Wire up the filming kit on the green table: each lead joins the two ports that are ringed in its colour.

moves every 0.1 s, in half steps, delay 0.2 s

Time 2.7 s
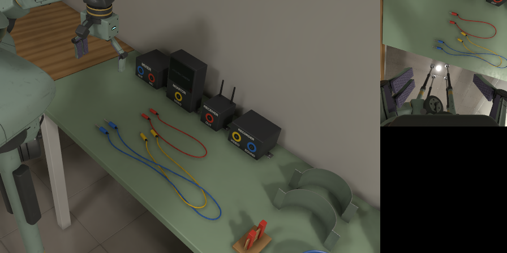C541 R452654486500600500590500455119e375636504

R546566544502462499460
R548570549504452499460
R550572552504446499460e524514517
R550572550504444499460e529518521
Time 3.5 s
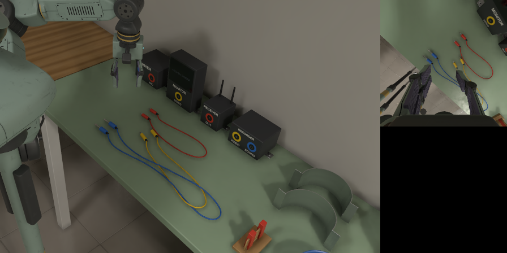C541 R469679503499600503600501510052e383640509

R549570547506444500500e547536526
R549570547504446501500e549534524
R548570549504450501500
R545566546504456501500
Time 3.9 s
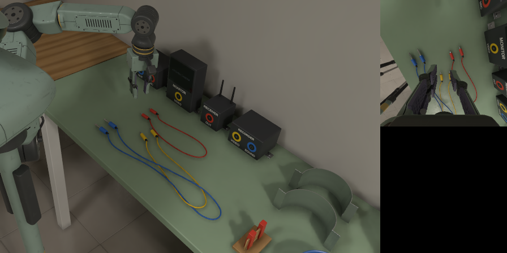C541 R479693513497600505588501547030e392646515

R539556538504468499500
R531546532502478499500
R521532522502486499500
R515520515500492500500
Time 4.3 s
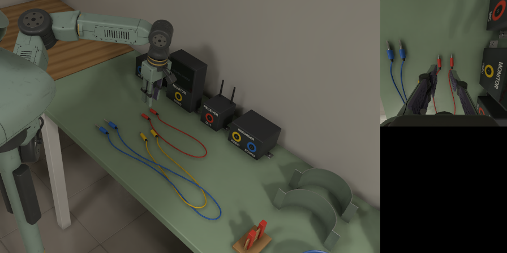C541 R488706522493600505570501572030e401651518

R509508507500496500500
hold
hold
hold
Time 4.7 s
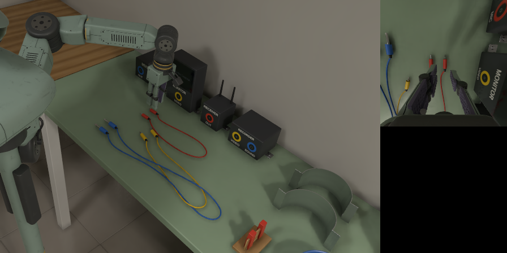C541 R491711525493600505564501577030e405653519

hold
R500510500
R501520502
R501536504
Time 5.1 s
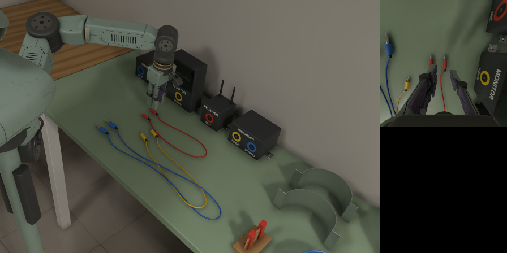C541 R491711525493600505564500577030e405653519

R501544504
R501544502
R500536500
R499524502
